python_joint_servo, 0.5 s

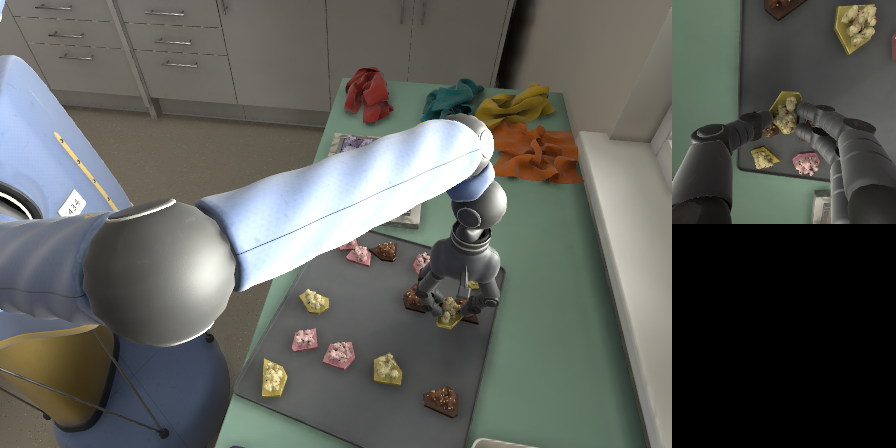R joints 124 31 -128 87 -72 29 -18, 868 -281 79, 0 1 -100, -93 36 0, 31, tips 0 -27 177, 15 26 178, -15 27 178. Torso joints 465. Base. Camera 634 -766 835, 3 69 -73, 100 -8 -3
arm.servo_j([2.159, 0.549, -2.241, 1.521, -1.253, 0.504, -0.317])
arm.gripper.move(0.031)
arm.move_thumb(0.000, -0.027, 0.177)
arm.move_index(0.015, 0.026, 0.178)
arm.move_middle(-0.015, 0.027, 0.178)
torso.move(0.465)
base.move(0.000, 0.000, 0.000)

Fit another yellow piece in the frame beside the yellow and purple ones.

arm.servo_j([2.192, 0.446, -2.200, 1.579, -1.209, 0.571, -0.601])
arm.gripper.move(0.016)
arm.move_thumb(0.000, -0.020, 0.174)
arm.move_index(0.015, 0.019, 0.176)
arm.move_middle(-0.015, 0.021, 0.177)
